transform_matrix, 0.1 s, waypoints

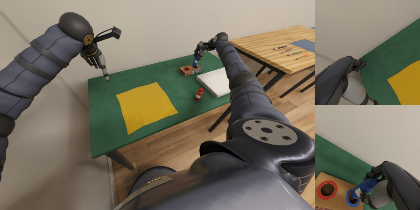R 652 -663 106, 19 -5 -98, 95 -26 19, 25, tips 15 27 124, 21 68 125, 4 66 125, -12 62 122, -28 65 109. L 611 -19 220, 0 0 -100, -100 0 0, 96, tips 15 12 123, 21 -106 124, 4 -106 125, -13 -107 122, -28 -104 102. Base. Head -28 52. Camera 117 -36 513, 54 -29 -79, -47 -88 0
right matrix: 0.264 0.947 0.186 0.652 0.965 -0.259 -0.049 -0.663 0.002 0.192 -0.981 0.106; gripper: 0.025; thumb: 0.015 0.027 0.124; index: 0.021 0.068 0.125; middle: 0.004 0.066 0.125; ring: -0.012 0.062 0.122; little: -0.028 0.065 0.109
left matrix: 0.001 -1.000 0.000 0.611 -1.000 -0.001 0.001 -0.019 -0.001 0.000 -1.000 0.220; gripper: 0.096; thumb: 0.015 0.012 0.123; index: 0.021 -0.106 0.124; middle: 0.004 -0.106 0.125; ring: -0.013 -0.107 0.122; little: -0.028 -0.104 0.102
base: 0.000 0.000 0.000
head: -0.493 0.908

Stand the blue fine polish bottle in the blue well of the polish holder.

right matrix: 0.250 0.950 0.186 0.646 0.968 -0.245 -0.050 -0.663 -0.002 0.192 -0.981 0.096; gripper: 0.011; thumb: 0.016 0.041 0.121; index: 0.020 0.056 0.123; middle: 0.004 0.064 0.123
left matrix: 0.001 -1.000 0.000 0.610 -1.000 -0.001 0.000 -0.019 0.000 0.000 -1.000 0.220
